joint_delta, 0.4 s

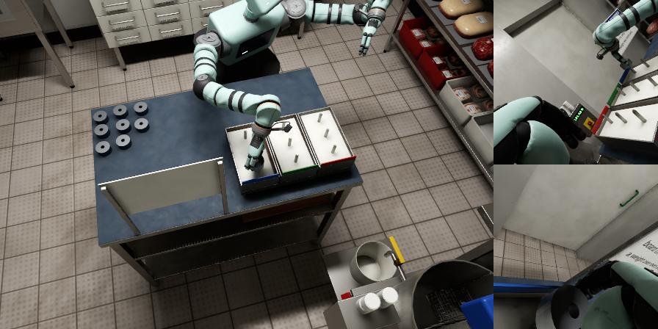R joints 117 62 -71 59 106 -129 126, 706 -370 996, 0 0 -100, 44 -90 0, 48, tips 12 10 105, 17 70 105, 3 69 105. L joints 89 70 -14 96 126 -91 25, 586 194 1117, 27 -34 -90, -55 71 -44, 24, tips 12 -21 105, 18 -57 105, 4 -57 105. Torso joints 94. Base. Camera 1218 -752 2075, -42 28 -87, 55 83 0

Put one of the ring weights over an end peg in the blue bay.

R498501495509510490516485t502531492i499483497m501485496 L499501501501500500500500t500499500i500500500m500500500 B500500500
